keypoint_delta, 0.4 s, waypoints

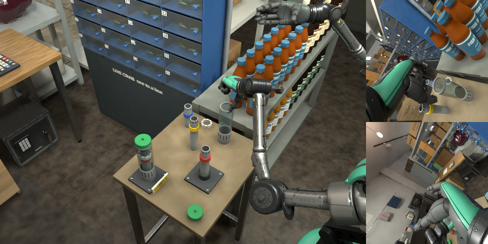R 285 461 961, -64 -12 -76, -77 6 64, 96, tips 15 -12 123, 21 106 124, 4 106 125, -13 107 122, -28 104 102. L 156 769 923, -31 93 17, 16 23 -96, 75, tips 15 -1 125, 24 -92 126, 6 -91 125, -10 -40 66, -21 -39 60. Camera 996, -1 69 72, 100 2 0

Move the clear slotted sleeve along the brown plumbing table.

R499501501501499499501500499t500500500 L499546498503499509505500500t500499500i500501500m500501500r500500499l500500499
